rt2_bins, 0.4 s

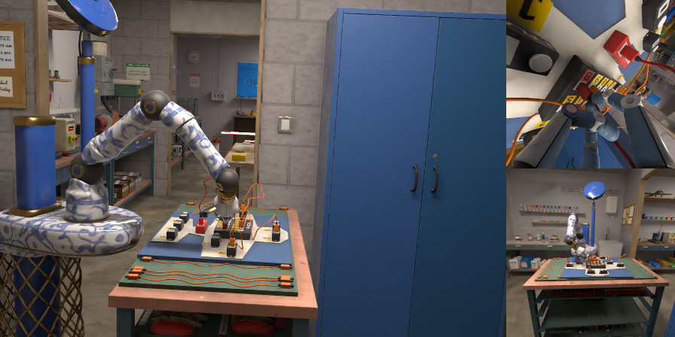R 471 233 96, -29 64 -71, -34 63 70, 15, tips 0 28 100, 8 6 141, -8 5 141. Base. Camera 1150 -1338 555, -34 93 -15, 93 35 4

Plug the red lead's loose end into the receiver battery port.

0 128 128 132 128 128 128 255 128 128 128 128 128 128 128 128 128 128 128 128
